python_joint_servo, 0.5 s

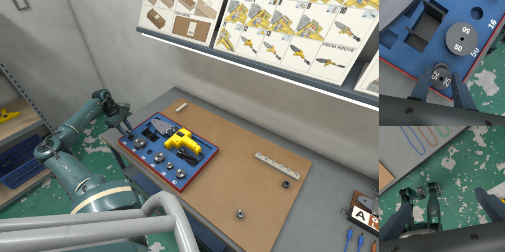R joints -16 135 41 96 -45 100 -147, 382 -292 1159, 0 0 -100, 0 -100 0, 110. L joints 97 119 -93 74 -74 93 -93, 161 685 883, 23 -26 -94, -74 -67 0, 33. Torso joints 310. Base. Camera 152 -43 1561, 30 64 -71, 89 -46 -4
right.servo_j([-0.282, 2.354, 0.724, 1.669, -0.782, 1.746, -2.567])
right.gripper.move(0.110)
left.servo_j([1.697, 2.080, -1.621, 1.284, -1.296, 1.630, -1.615])
left.gripper.move(0.033)
torso.move(0.310)
base.move(0.000, 0.000, 0.000)

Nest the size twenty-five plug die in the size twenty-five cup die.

right.servo_j([-0.281, 2.354, 0.724, 1.668, -0.782, 1.748, -2.568])
left.servo_j([1.721, 2.084, -1.629, 1.306, -1.310, 1.633, -1.593])
left.gripper.move(0.023)
